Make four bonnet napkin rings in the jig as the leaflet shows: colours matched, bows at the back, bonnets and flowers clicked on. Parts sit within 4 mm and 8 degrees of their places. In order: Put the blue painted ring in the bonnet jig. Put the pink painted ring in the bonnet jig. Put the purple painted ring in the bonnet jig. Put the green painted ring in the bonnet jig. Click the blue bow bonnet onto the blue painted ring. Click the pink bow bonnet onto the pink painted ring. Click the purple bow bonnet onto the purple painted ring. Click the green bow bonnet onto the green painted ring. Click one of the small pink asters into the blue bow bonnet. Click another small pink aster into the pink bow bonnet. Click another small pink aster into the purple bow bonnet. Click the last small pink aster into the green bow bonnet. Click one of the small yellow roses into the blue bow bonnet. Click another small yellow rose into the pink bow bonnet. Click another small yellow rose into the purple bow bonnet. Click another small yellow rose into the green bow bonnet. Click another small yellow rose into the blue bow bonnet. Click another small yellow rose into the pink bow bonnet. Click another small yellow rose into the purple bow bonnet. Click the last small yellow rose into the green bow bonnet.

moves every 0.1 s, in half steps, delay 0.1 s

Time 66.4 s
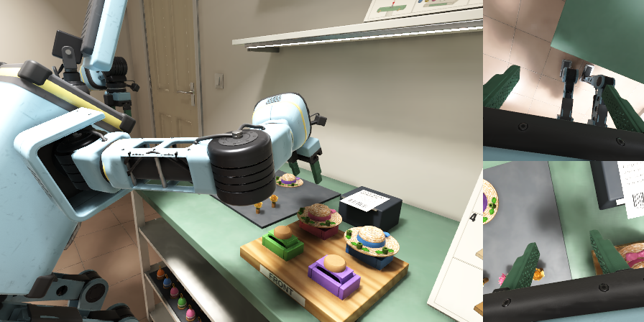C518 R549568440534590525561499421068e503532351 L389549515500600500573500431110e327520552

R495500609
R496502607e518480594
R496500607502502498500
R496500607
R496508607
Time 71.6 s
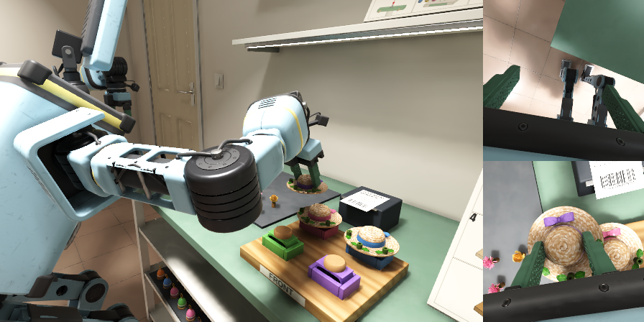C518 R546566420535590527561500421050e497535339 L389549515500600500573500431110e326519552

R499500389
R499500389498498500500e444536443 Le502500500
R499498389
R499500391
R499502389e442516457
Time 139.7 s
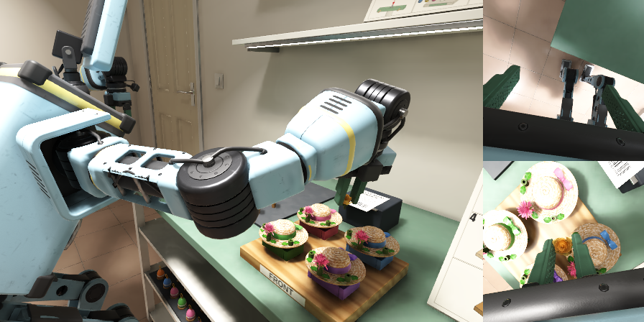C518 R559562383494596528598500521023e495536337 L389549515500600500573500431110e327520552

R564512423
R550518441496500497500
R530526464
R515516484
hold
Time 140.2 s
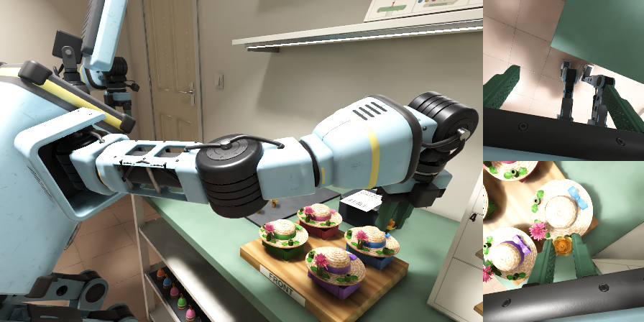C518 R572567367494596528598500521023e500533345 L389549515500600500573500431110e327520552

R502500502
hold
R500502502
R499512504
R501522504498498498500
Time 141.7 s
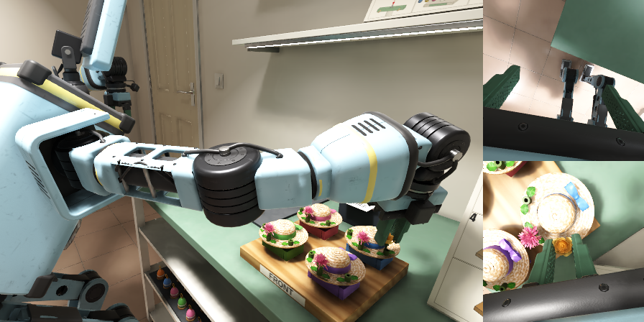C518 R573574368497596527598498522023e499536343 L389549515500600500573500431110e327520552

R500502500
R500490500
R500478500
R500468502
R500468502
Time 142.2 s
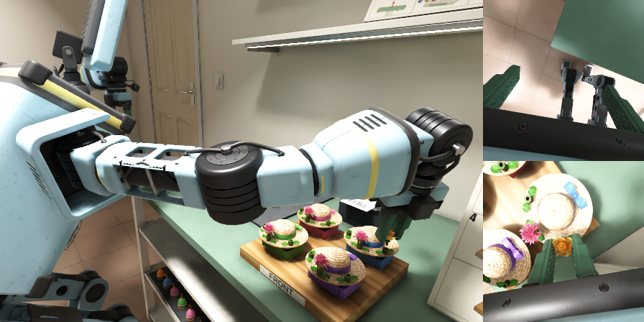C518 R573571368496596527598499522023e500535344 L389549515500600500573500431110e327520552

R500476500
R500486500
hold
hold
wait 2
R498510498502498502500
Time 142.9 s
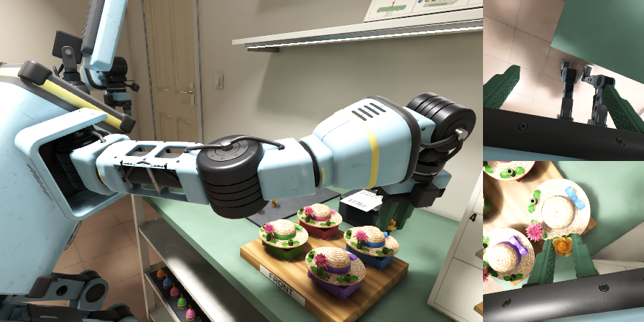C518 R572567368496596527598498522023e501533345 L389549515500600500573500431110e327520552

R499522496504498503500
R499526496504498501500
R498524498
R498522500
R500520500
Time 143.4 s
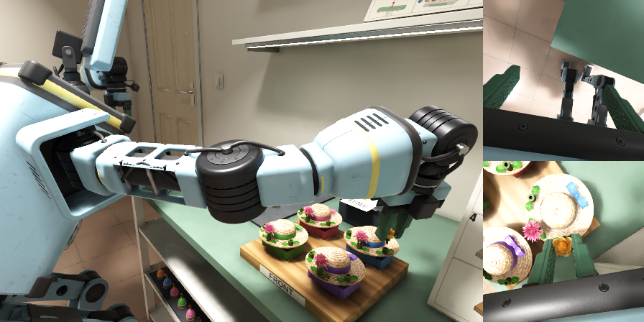C518 R572572367494596528597499523023e500535344 L389549515500600500573500431110e327520552

R500516500
R500512500
R500508500
hold
hold
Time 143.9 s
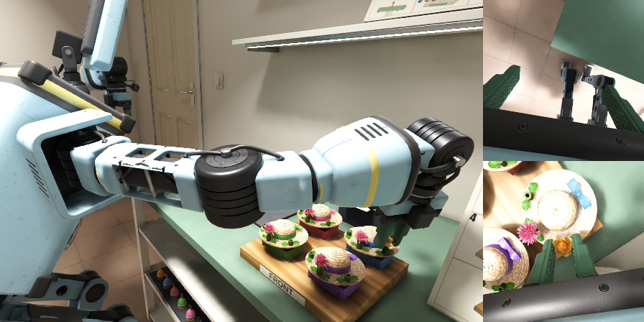C518 R572576367494596529597499523023e500536343 L389549515500600500573500431110e327520552

R500510500
R500516502
R499522504
R499526504
R499526504
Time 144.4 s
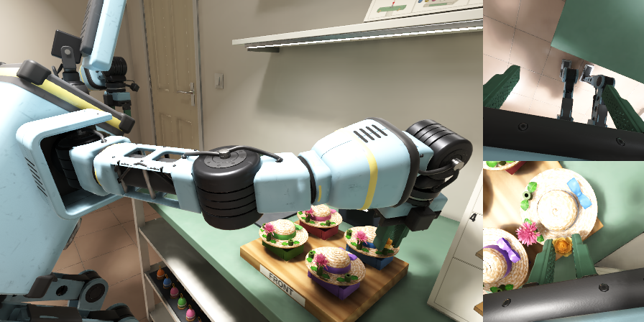C518 R572576368495596529597498523023e499537342 L389549515500600500573500431110e327520552

hold
R500516500
R500506498
R502496498
R503490496
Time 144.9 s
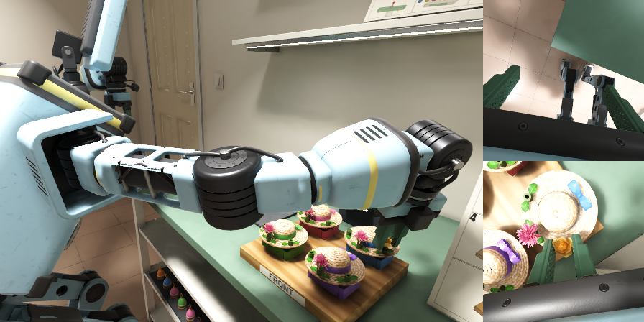C518 R572576368494595529597498523023e499537343 L389549515500600500573500431110e327520552

R501492496
R500496498
hold
hold
R500488498
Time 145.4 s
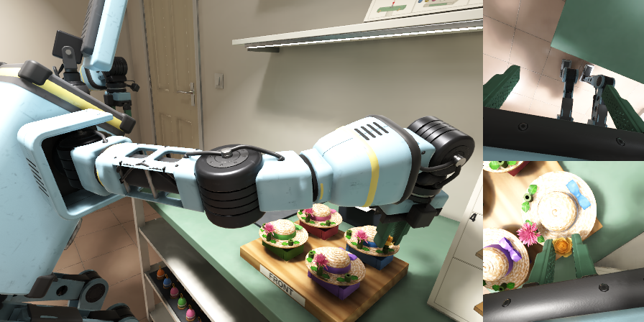C518 R572575368494596529597499523023e500536343 L389549515500600500573500431110e327520552

R500480498
hold
R500496498
hold
hold
R500506500
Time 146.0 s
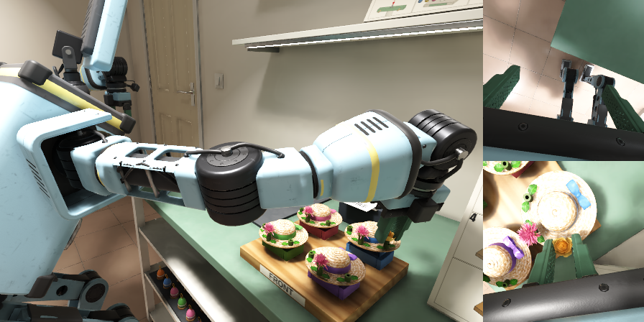C518 R572572368494596529597499523023e500536344 L389549515500600500573500431110e327520552

R500512500
R500516498
R500516498
hold
R500502498498500500515
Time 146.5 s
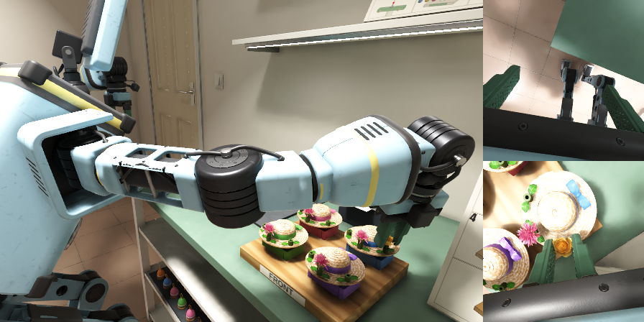C518 R572575368494596529597499523023e500536343 L389549515500600500573500431110e327520552

hold
hold
hold
R500500502
hold
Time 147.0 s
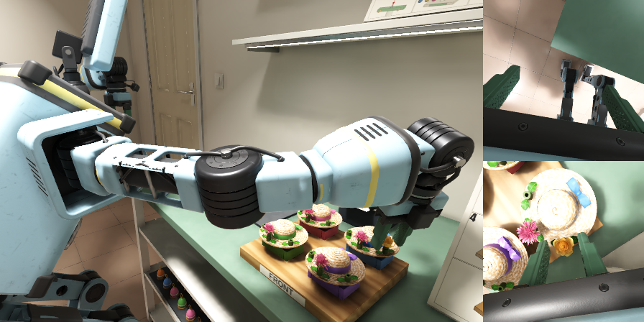C518 R572576367494596528597499523038e500536343 L389549515500600500573500431110e327520552

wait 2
R500502502
R500502502496500501462
hold
R502500502
hold
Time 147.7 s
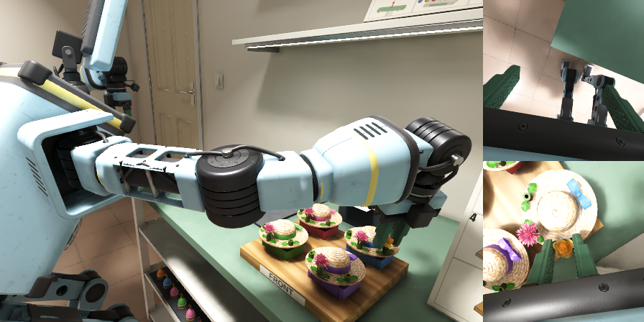C518 R572576368494596526597500523024e500536344 L389549515500600500573500431110e327520552

hold
hold
R500508502
R497518504
R497524504
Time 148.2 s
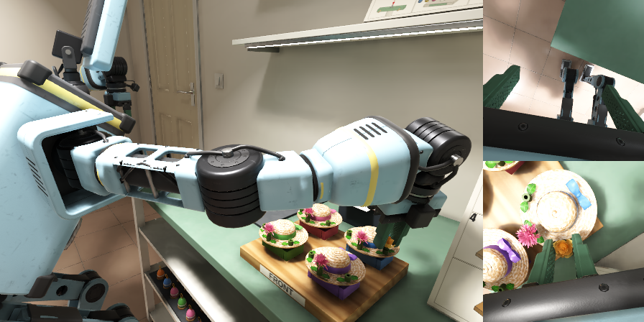C518 R572576368494596526597500523023e500536344 L389549515500600500573500431110e327520552

R499530506
R499530506500500502500
hold
R501520504
R502508502
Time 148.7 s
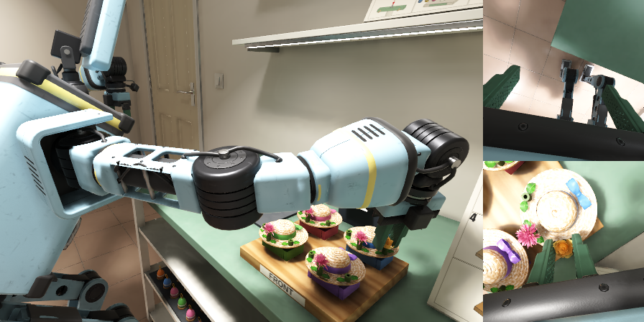C518 R572576368495596527597498522023e499537343 L388549515500600500573500431110e327520552

R502498502
R500492500
R500490500
hold
hold
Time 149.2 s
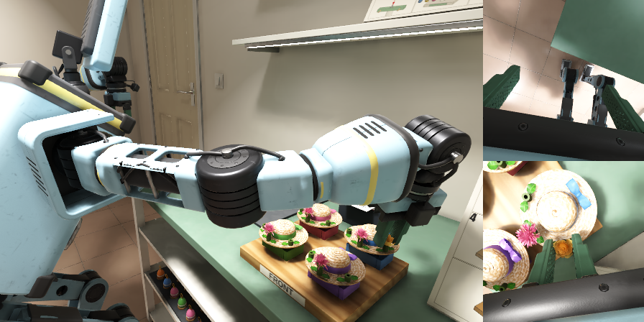C518 R572575368494596527597499523023e500536344 L389549515500600500573500431110e326520552

hold
R500506500
R500510500
R500508500
R500502500500500500515
hold
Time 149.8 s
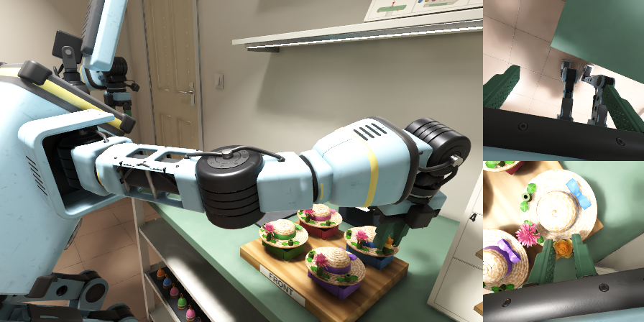C518 R572576368494596527597500523023e500537343 L389549515500600500573500431110e327520552

hold
hold
hold
hold
R497480504
R492460511
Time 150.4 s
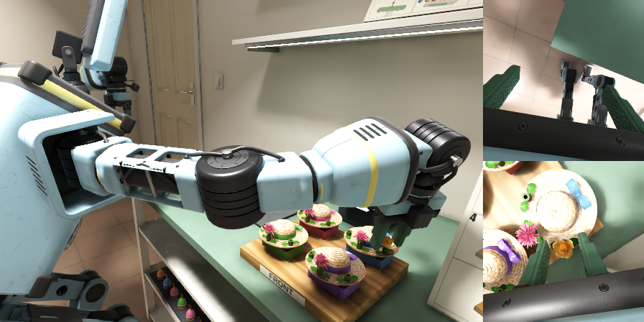C518 R572576368494596526597500523038e500537344 L389549515500600500573500431110e327520552

R470456536
R450462559502500500500
R438474573504502501500
R433488581504502503504
R431498582504500503500
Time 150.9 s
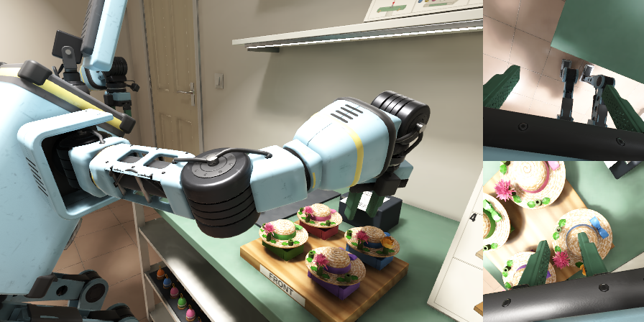C518 R561566381495596527598499522038e496536338 L389549515500600500573500431110e327520552

R430500584506500503500
R429500582506502503500
R429500582506502503500
R431500582
R430500584506500503500
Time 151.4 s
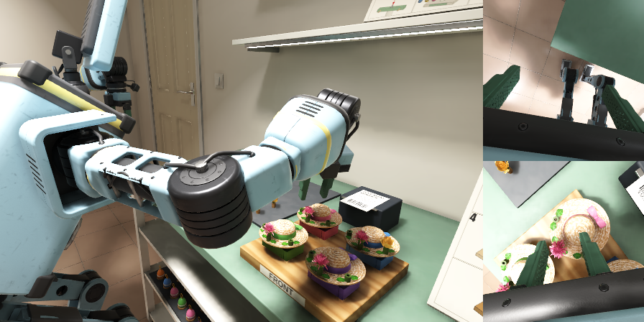C518 R542566403494595530598499521042e493537333 L389549515500600500573500431110e327520552

R430502584506500503500
R431504582
R431510582504502501500
R435522579506502501500
R446542564e511498518 Le500500498
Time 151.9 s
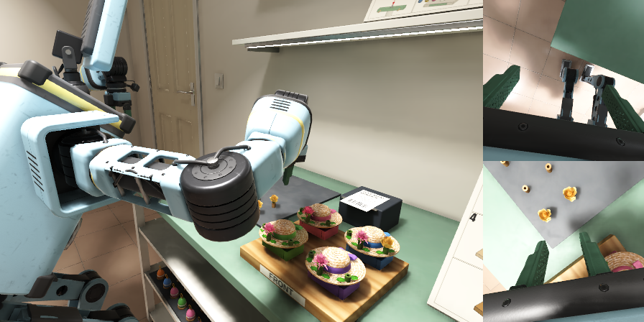C518 R523568425494594534598499520042e496538337 L389549515500600500573500431110e327520552

R456560550
R473556530
R488546510
R498524502
hold
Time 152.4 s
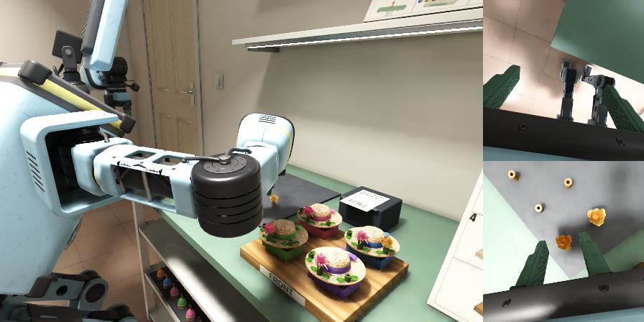C518 R515581434494594535598499520042e498538341 L389549515500600500573500431110e327520552

hold
hold
R500518500
R498536500
R498540498500498502500
R498530500
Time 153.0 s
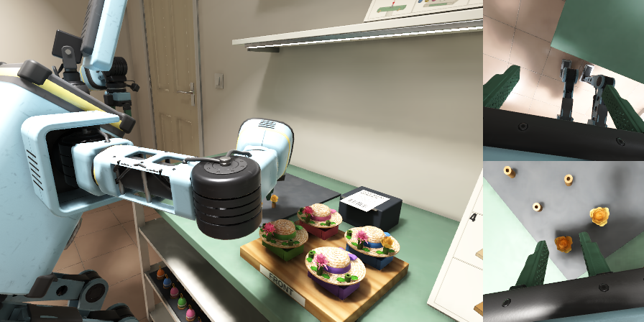C518 R515585434494594535598499520042e498539340 L389549515500600500573500431110e327520552

R500518500500500500500
hold
hold
R500500500500500500460
R500500500500500500460
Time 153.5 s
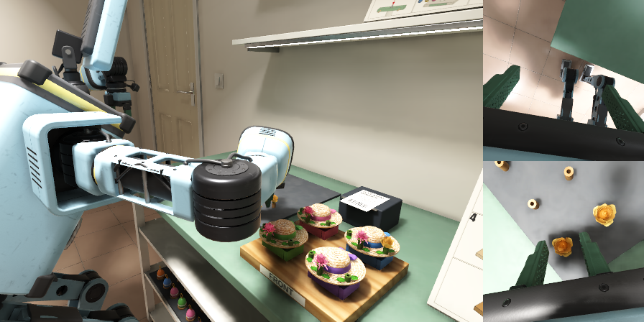C518 R515589434493593535598500520042e498540340 L389549515500600500573500431110e327520552

R500500500500500500465
hold
hold
hold
R500480500
R500456500
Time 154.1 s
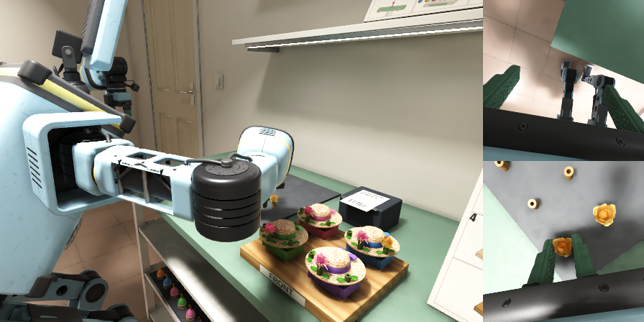C518 R515589434493594535598500520023e498540340 L389549515500600500573500431110e327520552

R502432498
R509418493
R524412477
R539420459
R556442442
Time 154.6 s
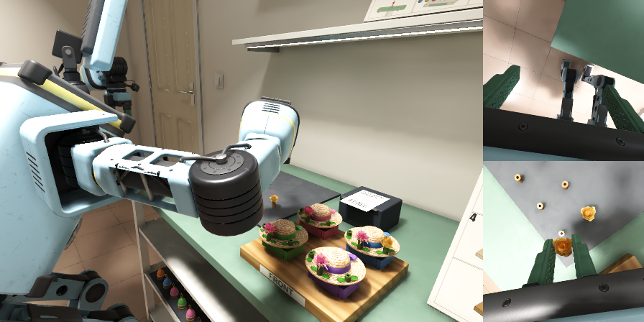C518 R518569430493593535598500520023e498537340 L389549515500600500573500431110e327520552

R566464429
R571484422
R573496420
R573502422
R573504422
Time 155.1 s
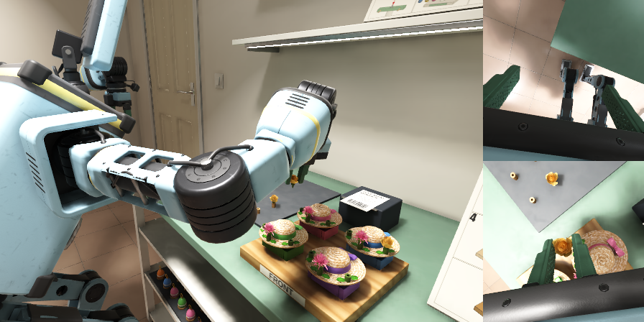C518 R537562411492593535598500521023e495537336 L389549515500600500573500431110e327520552

R568512424
R563520431
R546526450
R525530471
R510520489
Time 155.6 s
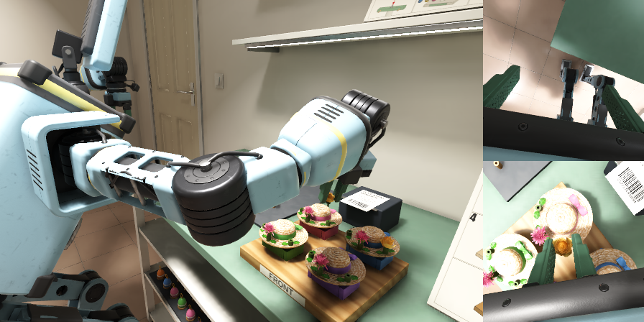C518 R552566394492593535598501521023e494537335 L389549515500600500573500431110e327520552

hold
hold
R500500500
R500502500
R498510502498498500500
R493520503498496498500
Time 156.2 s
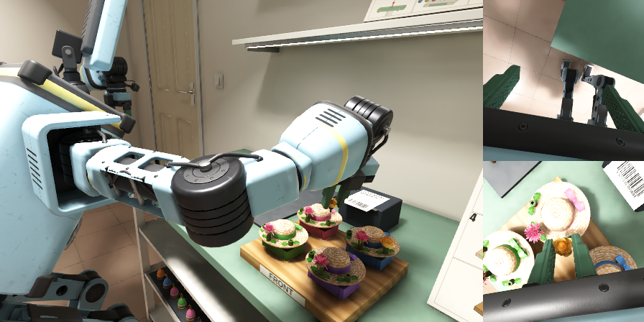C518 R553568393492593535598500521023e494538334 L389549515500600500573500431110e327520552

R496522501
R498520500
R500518500
R500516500
R500514500
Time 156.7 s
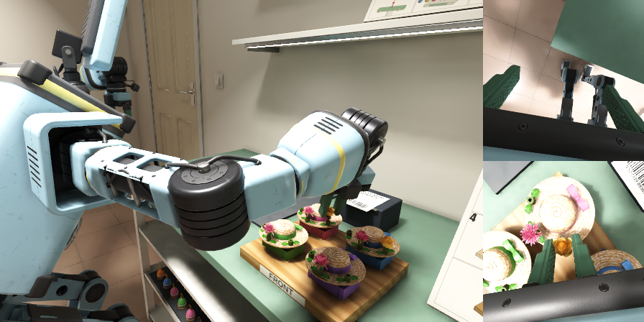C518 R552574394493594534598499522023e493538333 L389549515500600500573500431110e327520552

R500516502
R500516502
hold
hold
R497514504
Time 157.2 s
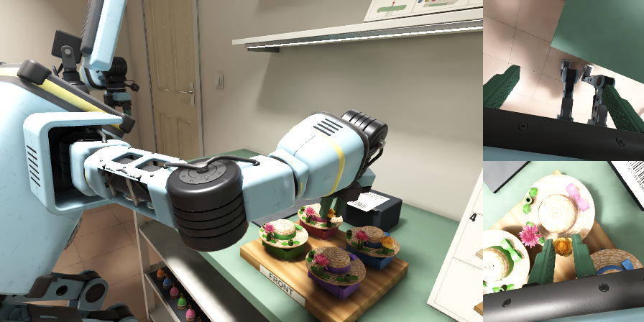C518 R552574393494594535598498522023e492538333 L389549515500600500573500431110e327520552

hold
R497504504
R497488504
R499474504500498502500
R500464502
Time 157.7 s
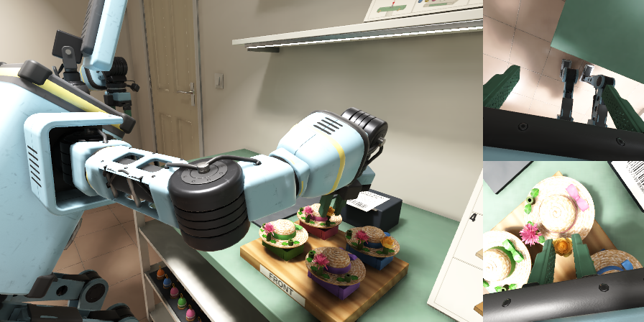C518 R552573394493594534597499522023e493538333 L389549515500600500573500431110e327520552

R500472502
R500488500
hold
hold
R500502500
R500508498502500500500
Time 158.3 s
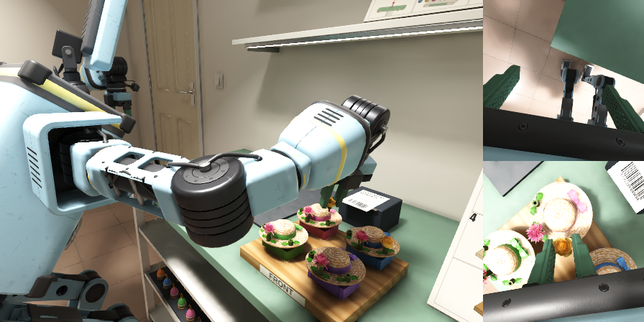C518 R552568394492594534597500523023e494538334 L389549515500600500573500431110e327520552

R501516496502500502500
R501520496
R500520498
R500518500
R498518500
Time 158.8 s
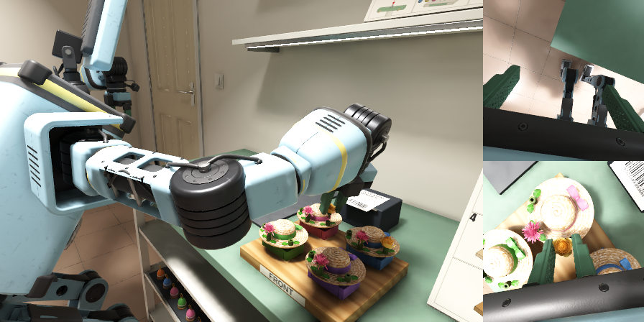C518 R552572393491593535597500523023e493538333 L389549515500600500573500431110e327520552

R500516500
R500512500
R500508500
hold
R500500500
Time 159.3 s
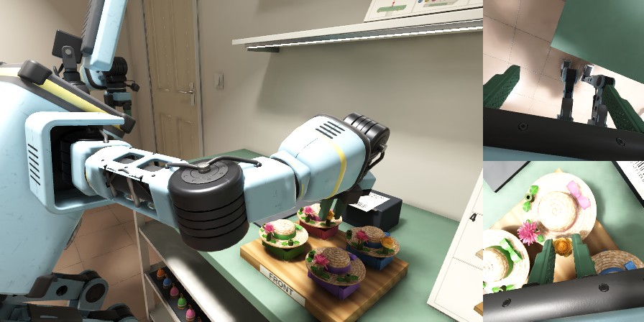C518 R552576393491593535597500523023e493538333 L389549515500600500573500431110e327520552

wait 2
R500508502
R499516504
R499522504
R499528504
hold
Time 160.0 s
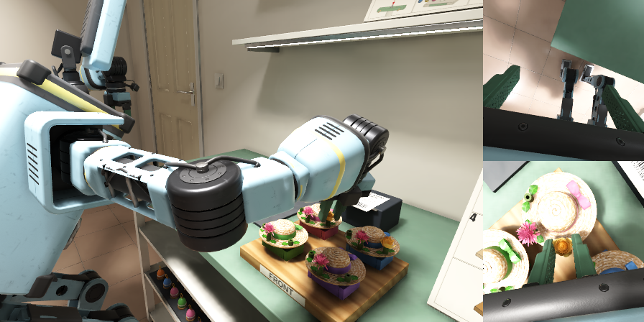C518 R552576393492593536597500522023e492538332 L389549515500600500573500431110e327520552

hold
R499518504
R500508502
R500498502
R500490500
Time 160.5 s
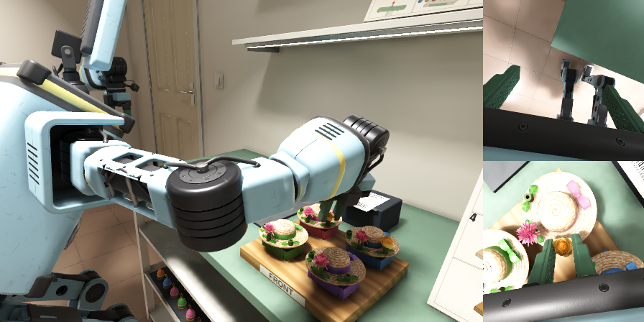C518 R552576393492593536597500523023e492538333 L389549515500600500573500431110e327520552

R500490500
hold
hold
hold
R500506500
R500512500
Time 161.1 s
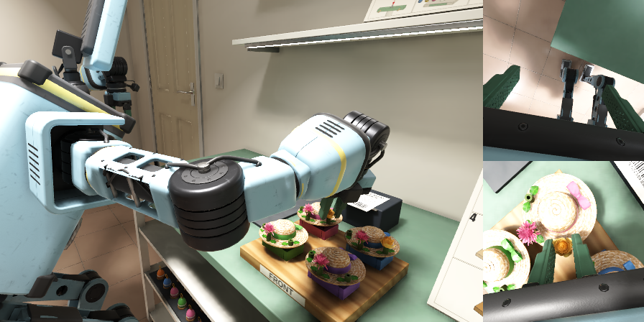C518 R552575393492593535597500523023e493538333 L389549515500600500573500431110e327520552

hold
R500504500500500500515
R500504500
hold
hold
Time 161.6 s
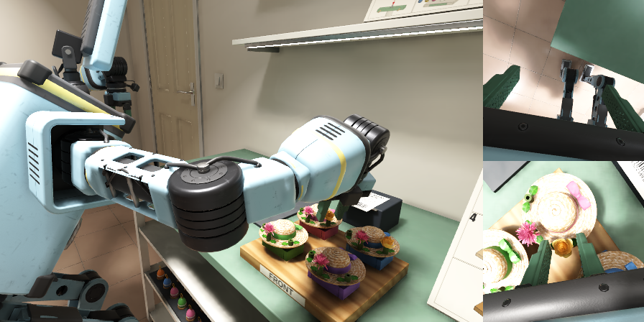C518 R552576393491593535597500523038e493538333 L389549515500600500573500431110e327520552

hold
hold
R497478506
R492456515
R473452542
R457462570500500500504
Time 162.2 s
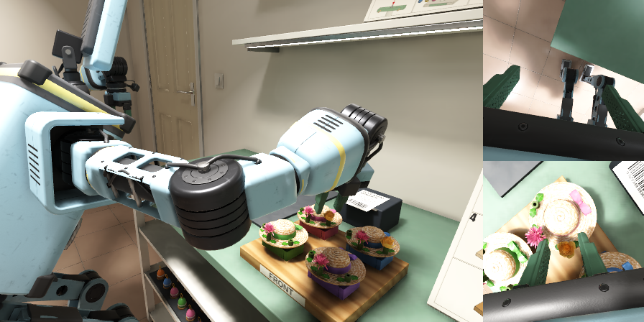C518 R551570396492593535597500523038e493538333 L389549515500600500573500431110e327520552

R446476587
R441488592
R439496594
R441500594e522498530
R441500594500502502500e526498538
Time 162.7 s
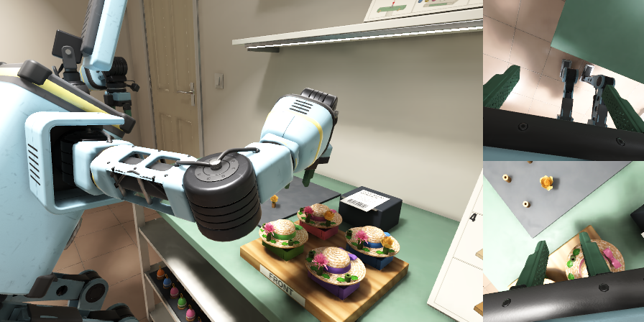C518 R535566419492593535597500523042e497538338 L389549515500600500573500431110e327520552

R441500594e528496545
R439502594
R439500594502500500500
R439502594
R441500594
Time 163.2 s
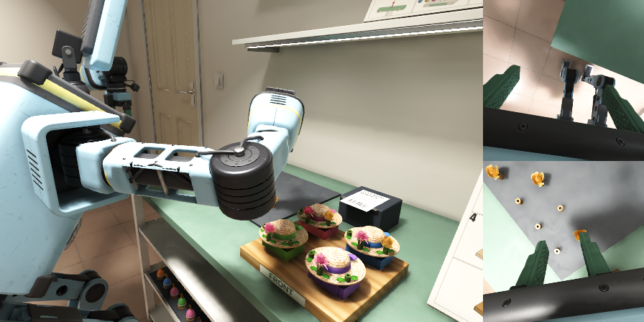C518 R519566444493593535598500521042e504538352 L389549515500600500573500431110e327520552

R441500594
R439500594500500500500e521494584
R439500594e517488588
R441500594
R441502592
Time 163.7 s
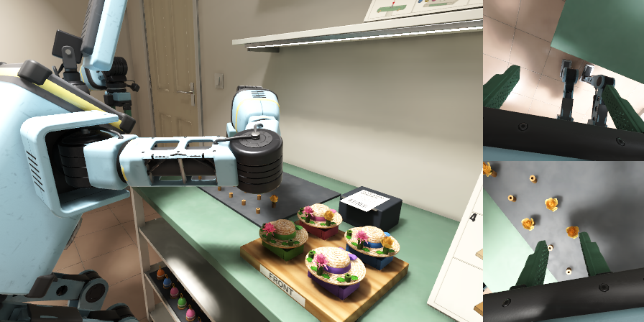C518 R502566469493594535598500521042e510537374 L389549515500600500573500431110e327520552

R441500592500502500500
R441500592
R439502594e487488599
R439510592e481490594
R444520588
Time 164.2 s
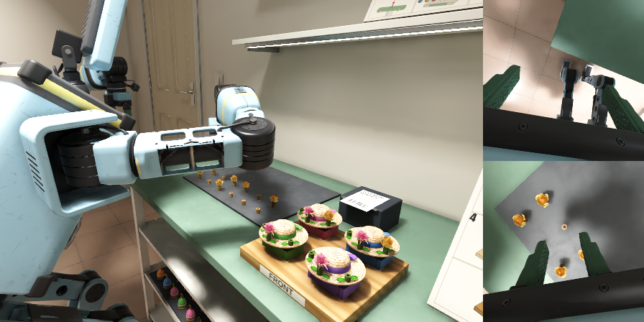C518 R486566495493594534598500520042e509535400 L389549515500600500573500431110e327519552

R452544578
R460560563
R476560537
R490548513
R500526502
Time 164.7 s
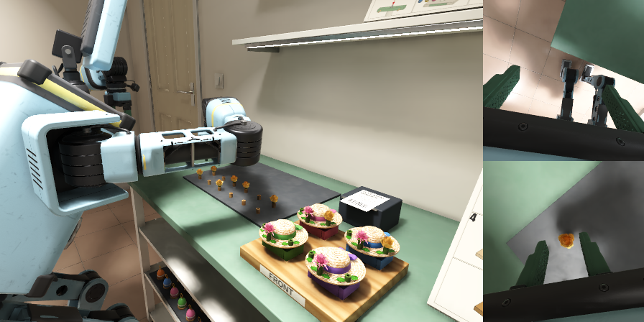C518 R475579511493594534598500520042e503540419 L389549515500600500573500431110e327519552

R500510500
hold
hold
R502518500
R504534503e500510500
R504538503
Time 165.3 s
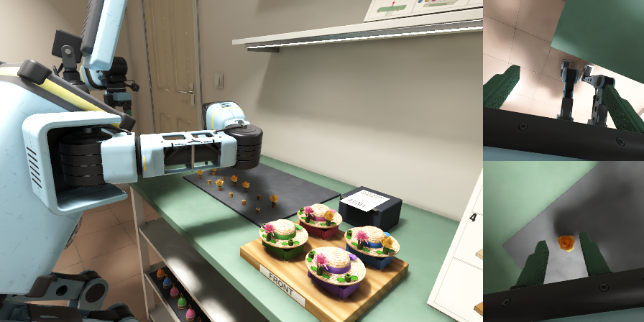C518 R475582511493593535598500520042e503542419 L389549515500600500573500431110e327519552

R502530500500500498500
R500518498
hold
R500500500
R500500500500500500460
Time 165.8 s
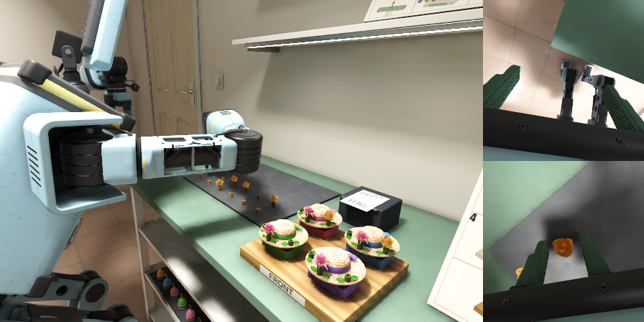C518 R476589511494594535598499520042e503545419 L389549515500600500573500431110e327520552

R500500500500500500460
R500500500500500500460
hold
hold
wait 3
R500478500
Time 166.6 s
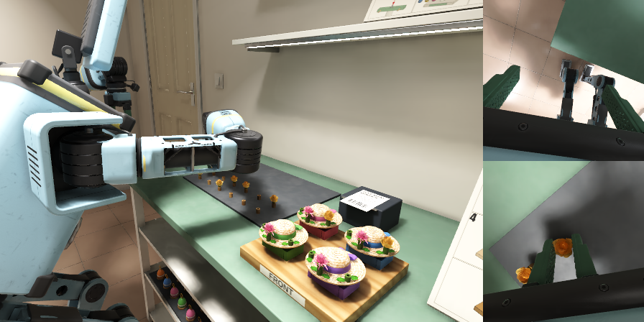C518 R476589511494594535598499520023e503545419 L389549515500600500573500431110e327520552

R500454500
R503428496
R506414489
R515410466e510452473
R525422443e518458448
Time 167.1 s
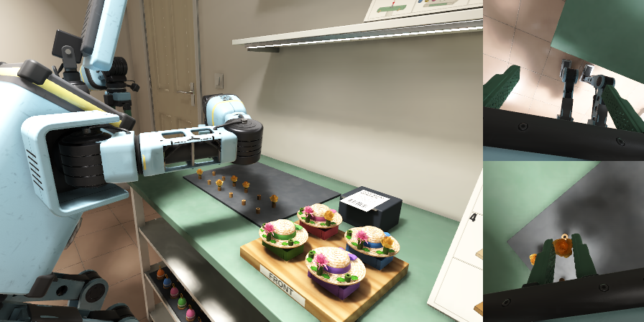C518 R477573509494594535598499520023e504539418 L389549515500600500573500431110e327519552

R535444420
R539466407
R542486401
R544496399
R544500398e508508394
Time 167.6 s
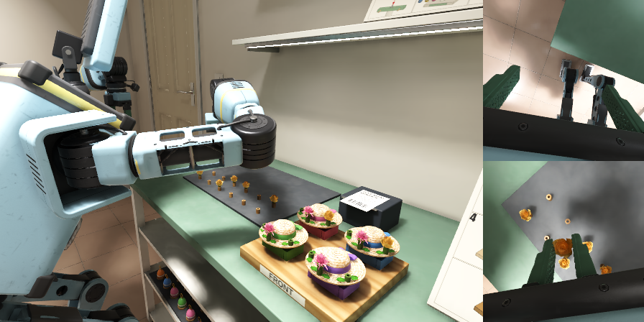C518 R487562486494593535598498520023e509533398 L389549515500600500573500431110e327520552

R544500398e501504391
R542500397e493502390
R542500399
R544500399
R544502399
